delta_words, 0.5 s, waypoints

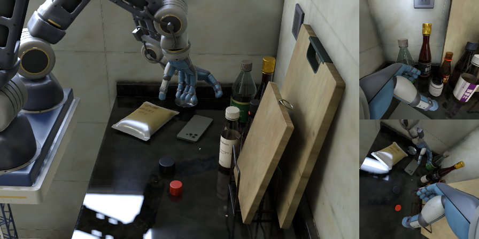R -14 530 949, -26 93 -27, 57 38 73, 62, tips 12 2 104, 18 76 106, 3 77 105, -10 77 102. L 90 666 1191, 31 65 -69, -92 1 -39, 72, tips 13 3 105, 18 -81 105, 3 -81 105, -10 -82 102. Camera 807, 0 54 84, 100 -1 0

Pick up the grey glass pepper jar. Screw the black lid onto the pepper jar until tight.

R left 1 down 94 away 36 tipaway 14 ccw 29 tipright 1t500500500i500500500m500500500r500500500 L right 44 down 79 near 22 tipnear 12 ccw 7 tipright 5 close 1t500499500i500500499m500500500r500500500
